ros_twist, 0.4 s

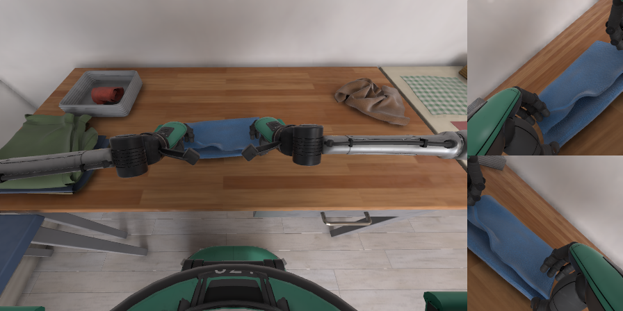R 453 -73 849, 18 10 -98, 94 26 20, 40, tips 15 19 124, 21 74 125, 4 75 125, -13 75 122, -28 77 109. L 440 139 849, 20 -7 -98, -97 14 -21, 40, tips 15 -19 124, 21 -74 125, 4 -75 125, -13 -75 122, -28 -77 110. Base. Head 0 49. Camera 137 0 1268, 55 0 -84, 0 -100 0

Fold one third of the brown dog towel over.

right_twist: {linear: {x: 0.002, y: 0.001, z: 0.056}, angular: {x: 0.00, y: 0.09, z: 0.05}}
right_gripper: {position: 0.043}
right_thumb: {thumb_x: 0.000, thumb_y: -0.005, thumb_z: 0.000}
right_index: {index_x: 0.000, index_y: 0.004, index_z: 0.000}
right_middle: {middle_x: 0.000, middle_y: 0.002, middle_z: 0.000}
right_ring: {ring_x: 0.000, ring_y: 0.005, ring_z: 0.000}
right_little: {little_x: 0.000, little_y: 0.002, little_z: 0.000}
left_twist: {linear: {x: 0.002, y: 0.000, z: 0.057}, angular: {x: 0.00, y: 0.10, z: -0.03}}
left_gripper: {position: 0.043}
left_thumb: {thumb_x: 0.000, thumb_y: 0.005, thumb_z: 0.000}
left_index: {index_x: 0.000, index_y: 0.000, index_z: 0.000}
left_middle: {middle_x: 0.000, middle_y: -0.004, middle_z: 0.000}
left_ring: {ring_x: 0.000, ring_y: 0.000, ring_z: 0.000}
left_little: {little_x: 0.000, little_y: -0.006, little_z: 0.000}
cmd_vel: {linear: {x: 0.000, y: 0.000}, angular: {z: 0.000}}
head: {pan: 0.00, tilt: 0.00}
